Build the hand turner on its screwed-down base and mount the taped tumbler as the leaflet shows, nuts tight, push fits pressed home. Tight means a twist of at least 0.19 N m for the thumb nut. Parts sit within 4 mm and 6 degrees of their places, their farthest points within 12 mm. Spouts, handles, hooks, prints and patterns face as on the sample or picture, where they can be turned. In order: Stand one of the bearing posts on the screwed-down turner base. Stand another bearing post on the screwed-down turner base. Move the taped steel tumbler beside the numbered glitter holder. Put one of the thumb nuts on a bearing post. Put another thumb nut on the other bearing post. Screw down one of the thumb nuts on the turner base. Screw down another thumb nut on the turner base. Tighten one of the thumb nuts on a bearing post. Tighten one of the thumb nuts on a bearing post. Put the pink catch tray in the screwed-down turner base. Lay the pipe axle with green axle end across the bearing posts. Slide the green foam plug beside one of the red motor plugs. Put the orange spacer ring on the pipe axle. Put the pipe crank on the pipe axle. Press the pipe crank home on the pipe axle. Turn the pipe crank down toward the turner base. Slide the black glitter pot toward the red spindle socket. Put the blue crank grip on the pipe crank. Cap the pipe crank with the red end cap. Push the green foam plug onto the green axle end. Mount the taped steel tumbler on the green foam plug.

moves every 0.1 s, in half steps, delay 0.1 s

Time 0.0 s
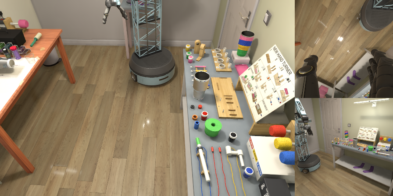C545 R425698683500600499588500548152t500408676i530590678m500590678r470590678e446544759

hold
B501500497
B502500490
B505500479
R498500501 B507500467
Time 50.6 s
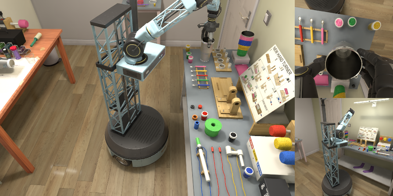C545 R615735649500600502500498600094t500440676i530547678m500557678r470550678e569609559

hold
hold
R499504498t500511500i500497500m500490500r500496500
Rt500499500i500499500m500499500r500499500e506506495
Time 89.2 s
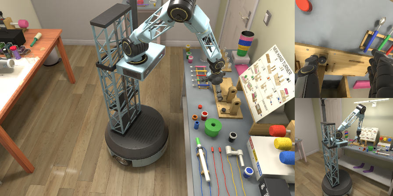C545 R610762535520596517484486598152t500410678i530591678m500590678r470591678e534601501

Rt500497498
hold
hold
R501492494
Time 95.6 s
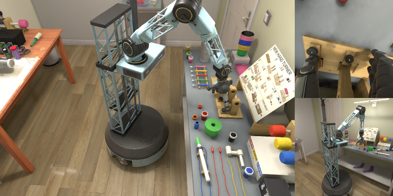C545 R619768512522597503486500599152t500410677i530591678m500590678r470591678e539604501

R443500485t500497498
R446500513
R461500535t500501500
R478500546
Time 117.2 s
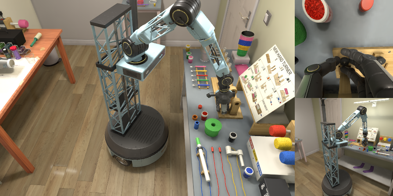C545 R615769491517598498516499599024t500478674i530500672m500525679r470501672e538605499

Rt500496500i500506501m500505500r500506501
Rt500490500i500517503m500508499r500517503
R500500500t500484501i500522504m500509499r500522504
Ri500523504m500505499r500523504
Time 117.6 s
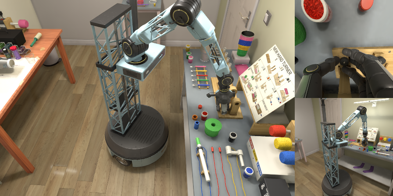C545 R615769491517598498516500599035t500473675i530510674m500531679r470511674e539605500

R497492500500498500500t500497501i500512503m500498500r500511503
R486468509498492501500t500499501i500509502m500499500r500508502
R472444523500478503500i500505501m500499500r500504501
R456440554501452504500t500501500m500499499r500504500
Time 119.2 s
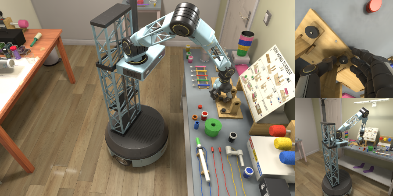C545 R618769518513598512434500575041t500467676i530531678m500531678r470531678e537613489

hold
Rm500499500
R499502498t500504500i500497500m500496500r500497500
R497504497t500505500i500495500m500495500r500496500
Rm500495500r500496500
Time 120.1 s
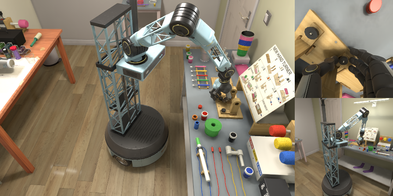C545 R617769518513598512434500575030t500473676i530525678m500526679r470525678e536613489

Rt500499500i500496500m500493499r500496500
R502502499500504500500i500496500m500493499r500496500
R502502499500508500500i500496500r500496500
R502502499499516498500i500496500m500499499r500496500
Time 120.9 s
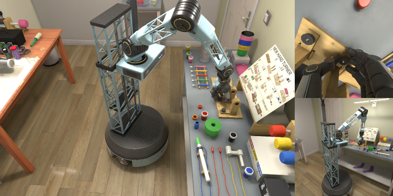C545 R617769518515599508455500589029t500472676i530515678m500524678r470516678e540608497

R498502501500556500500t500512496i500496498m500495498r500496498
R498500501499556498500t500523492i500490496m500489497r500491496
R498500501497556500500t500529487i500486494m500484495r500486494
R498498501498554501500t500525489r500489496
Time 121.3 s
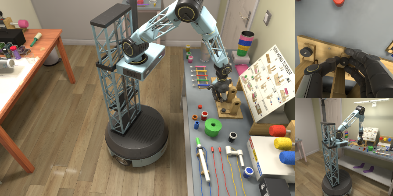C545 R617769518517598502492500600021t500480674i530507674m500524678r470508674e545603511

R498500504498548501500i500493497m500481494r500493497
R499498506500532500500i500497500m500480494r500496500
R499498506i500498500m500478493r500498500
Rt500522490
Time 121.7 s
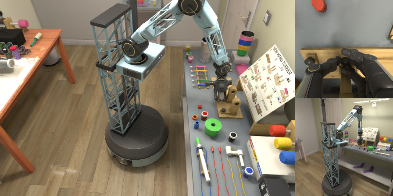C545 R617769518517599498515499599021t500481674i530500672m500525678r470501672e548601518

Ri500498500m500477493r500499500
hold
Rt500512496i500499500m500488497
Rt500500499i500501500m500499500r500501500
Rt500500499i500502500m500501500
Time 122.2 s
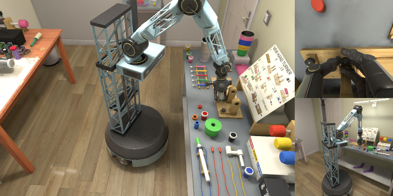C545 R617769518517599498515499599022t500481674i530499672m500525678r470500672e548601518

Rt500500499i500503500r500502500
Rt500501499m500502500r500502500
Rt500501499i500502500r500502500
Rt500497499i500506501m500505500r500506501
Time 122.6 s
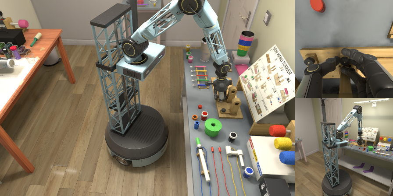C545 R617769518517598498515500599026t500477675i530501672m500527678r470502672e548601519

Rt500491501i500517504m500508500r500517504
Rt500488501i500522505m500506500r500522505
Rt500491501i500520504m500503500r500519504
Rt500497501m500499500r500512502
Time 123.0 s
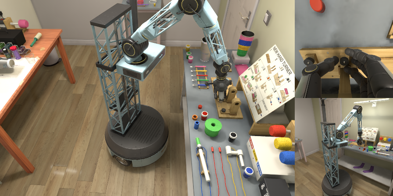C545 R617769518517599498515500599041t500469675i530518676m500534678r470519676e548601519

Rt500501501i500507501r500506501
Rm500497500r500504501
Rt500502500m500497500
Rm500497500
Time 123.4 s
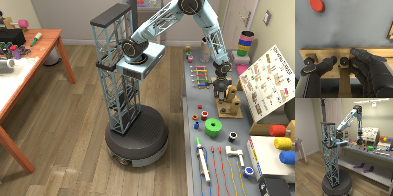C545 R617769518517599498515500599040t500468676i530528678m500532678r470528678e548601519

Rm500497500
R500500500500494500500
R500500500500486500500
R499500498500470500500
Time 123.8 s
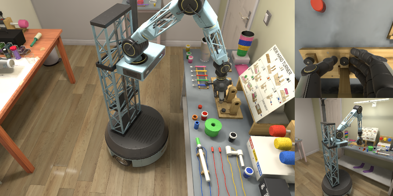C545 R617769518517599498511500599036t500469676i530528678m500528678r470528678e548601518

R502500499500454500500
R500500497500438500500
R503500497502428499500
R503500497502422499500
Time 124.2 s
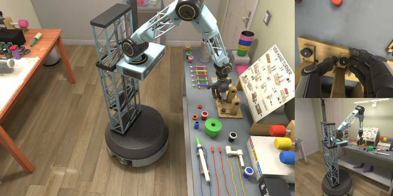C545 R617769518516599504472500596036t500469676i530528678m500528678r470528678e543605504

R505498496502422499500
R503498500502436499500
R502500499502464499500
hold
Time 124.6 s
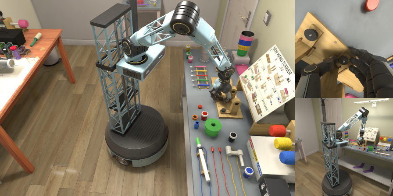C545 R618769518513599511435500576036t500469676i530528678m500528678r470528678e537613489

R501500502500498500500
hold
Rt500501500m500498500r500498500
Rt500505500i500497501m500495500r500495500
R498500501i500496501m500494500r500494500
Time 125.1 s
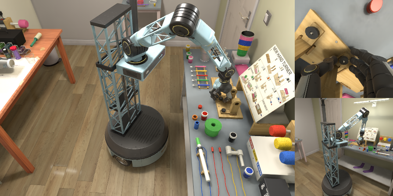C545 R618769518513599511434500575034t500470676i530528678m500528678r470527678e537613489

Rt500505500i500496500m500494500r500494500
Rt500505500i500494500m500493499r500494500
Rt500500499i500494500m500493499r500494500
Rm500493499r500494500
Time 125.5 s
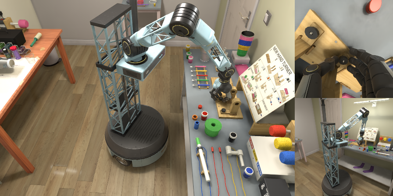C545 R618769518513599511434500575029t500473676i530522678m500525679r470520678e536613489

Ri500494500r500494500
Ri500494500m500498499r500495500
R502504499500502500500t500499500i500494499
R502504499500506500500t500507498i500496498m500494498r500496498
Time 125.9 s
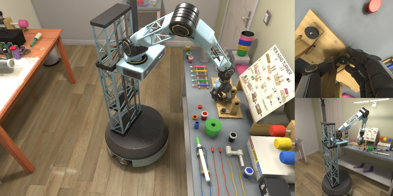C545 R618769518513599512434500575029t500472675i530515678m500524678r470514678e536613489

R500502500500514500500t500518494i500493496m500488496r500492496
R500502500499524498500t500527489i500489495m500482495r500487494
R500502500499536498500t500526489i500490496m500482494
R500502503500544500500t500525489i500492497m500479494r500492497
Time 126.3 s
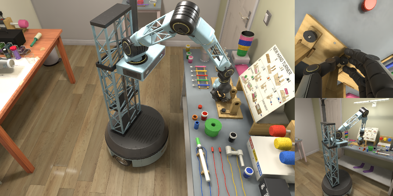C545 R617769518514599510446499584024t500478674i530505674m500525679r470503673e538611493

R499504506500552500500m500477493
R497502505497558500500t500523490i500497499m500476492r500497499
R492502506497560500500m500476492r500498500
R494502505497558500500
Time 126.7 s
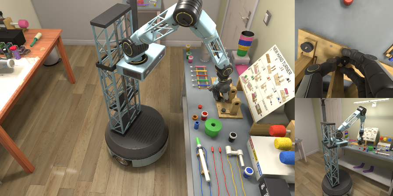C545 R618769518517598504480499598021t500480674i530501672m500524679r470498672e543605505

R494502505498556501500t500523490i500499500
R495502507498554501500r500499500
R498502507497538500500
Ri500499501m500475492r500499500
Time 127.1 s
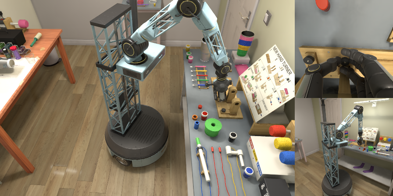C545 R617769518517599498513499599020t500481674i530500672m500524679r470497672e547601517

hold
R503502503500502500500
Ri500498499m500474491
hold
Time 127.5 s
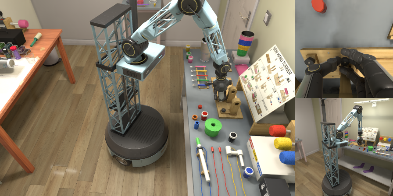C545 R617769518517599498514500599020t500481674i530499673m500524679r470497672e548601518

Rt500513495i500499500m500484496r500499500
Rt500502499i500501500m500497499r500499500
Rt500499500i500502501m500501500r500501500
R501502504r500502500
Rt500500499i500502500m500501500
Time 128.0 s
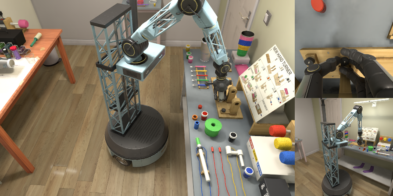C545 R617769518517598498515500599024t500478674i530499673m500526679r470497672e548601518

Ri500503500m500501500r500502500
Rt500497500i500505501m500504500r500505501
Rt500491500i500515503m500506499r500516503
Rt500486501i500522504m500506499r500521504
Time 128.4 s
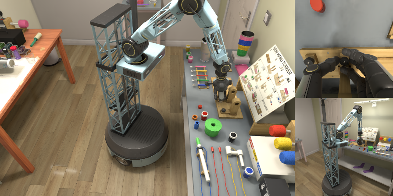C545 R617769518517598498515500599031t500475674i530505674m500529679r470503673e548601519

Rt500488501i500521503m500503499r500522504
Rt500494501i500515502m500500499r500517503
Rt500500501i500508502m500498500r500511502
Rt500503501i500504501m500497500
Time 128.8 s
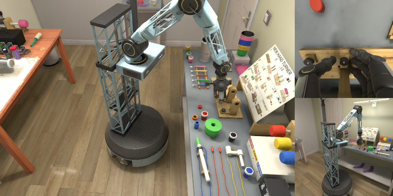C545 R617769518517598498515500599043t500465675i530526677m500531678r470526677e548601519

hold
Rt500503500
hold
R500500500500496500500
R500500500500488500500t500501500
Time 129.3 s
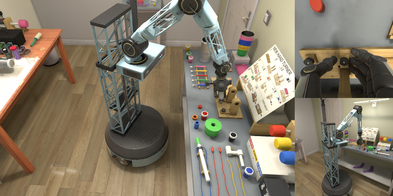C545 R617769518517598498515500599037t500468676i530528678m500529678r470528678e548601519

R502500499500474500500
R500500497500456500500
R500500497500442500500
R502498496502430499500
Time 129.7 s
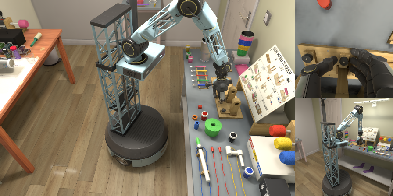C545 R617769518517599501493500600037t500469676i530528678m500529678r470528678e545603509

R503498497502424499500e462540404
R503500497502422499500
R503500500500430500500
R502500499500456500500
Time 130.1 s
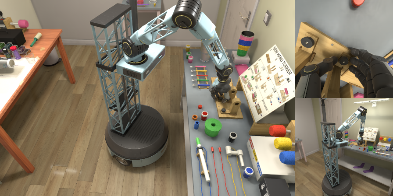C545 R617769518514599509444500583037t500469676i530528678m500529678r470528678e538611492

hold
hold
R501500502502500499500
Rt500503500i500497500m500497500r500497500
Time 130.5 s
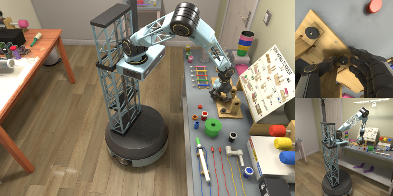C545 R618769518513599511434500575037t500469676i530528678m500529678r470528678e537613489

R501500502503500500500t500504500i500495500m500495500r500496500
Rt500504500r500496500
Rt500504500i500496500m500495500r500496500
Rt500499500i500496500m500495500r500496500
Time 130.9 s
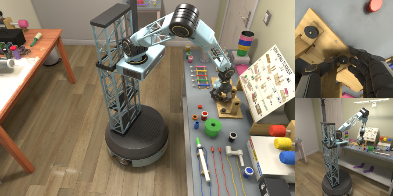C545 R618769518513598512434499575031t500471676i530524678m500526678r470524678e536614488

Rt500499500i500496500m500495500r500496500
Ri500496500m500494500r500496500
Ri500496500m500494500r500496500
R499502498500502500500i500496500m500493499r500496500
R499502498499508498500i500496500m500493499r500496500
R499502498499516498500i500495500m500497499r500496500
